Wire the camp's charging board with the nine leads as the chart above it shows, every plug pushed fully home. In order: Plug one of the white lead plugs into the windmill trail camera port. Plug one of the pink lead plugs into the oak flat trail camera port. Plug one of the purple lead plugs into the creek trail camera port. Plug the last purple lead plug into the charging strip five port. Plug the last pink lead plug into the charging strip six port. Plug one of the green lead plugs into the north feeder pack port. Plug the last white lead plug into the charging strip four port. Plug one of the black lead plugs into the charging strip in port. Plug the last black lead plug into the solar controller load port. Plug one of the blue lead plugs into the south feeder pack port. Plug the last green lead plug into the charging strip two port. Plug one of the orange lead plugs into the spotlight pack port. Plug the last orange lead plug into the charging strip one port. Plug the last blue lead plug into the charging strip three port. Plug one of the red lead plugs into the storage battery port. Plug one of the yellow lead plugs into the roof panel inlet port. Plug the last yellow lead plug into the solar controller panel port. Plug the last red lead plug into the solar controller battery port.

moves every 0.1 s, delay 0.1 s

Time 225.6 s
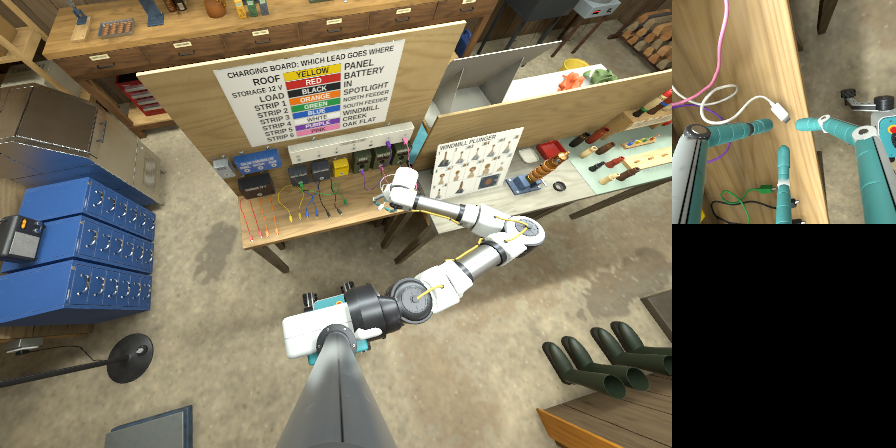C568 R557741374494598520469517407032t500478699i519512700m481511699e631655302

R504515501510435490500
R506516502511437491500
R506516502511443491500
R505514502510450492500
R503510502509461493500
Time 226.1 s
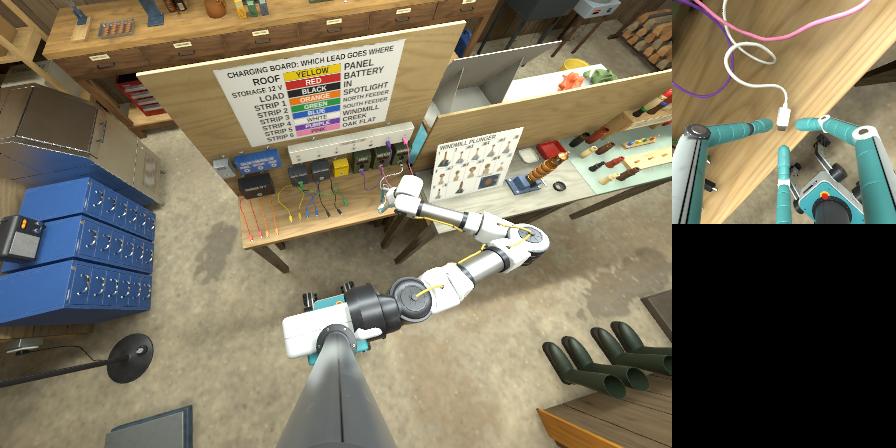C568 R559747375488596525544528415032t500478699i519512700m481511699e633657297

R502507501507472495500
R501504500504483497500
hold
hold
hold
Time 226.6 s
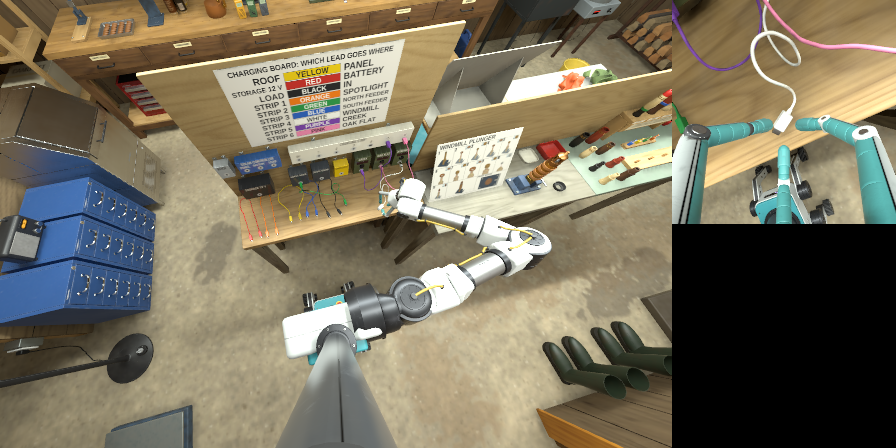C568 R559749376485595527570530435032t500478699i519512700m481511699e634657295

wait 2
R498504503495501498500e495497514
R496510507490501496500e487497529
R494515511485501495500e481497540
R494517511484501494500e478498542
R495516507488501496500
